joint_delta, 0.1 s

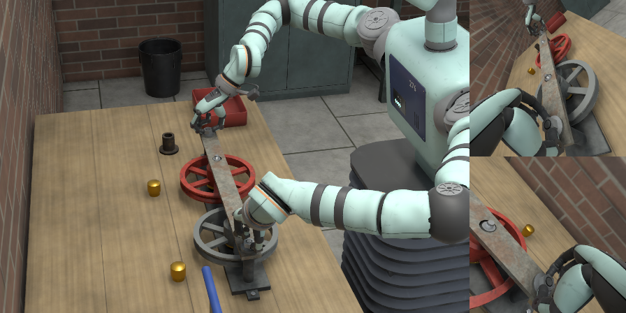R joints 71 73 -65 120 74 -79 92, 516 -220 98, 0 0 -100, 100 5 0, 7, tips 15 26 90, 15 54 92, 5 37 54. L joints 75 76 -70 99 127 -58 -22, 518 224 99, -1 1 -100, -37 93 2, 7, tips 15 -26 90, 15 -53 92, 6 -37 54. Torso joints 217. Base. Camera 767 1247 970, -18 -83 -53, -98 21 0

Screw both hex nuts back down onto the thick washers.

R566425445488589223904493t500504498i502491496m500501499 L498420542365690256254493t500496497i500507496m500499499 B500500500
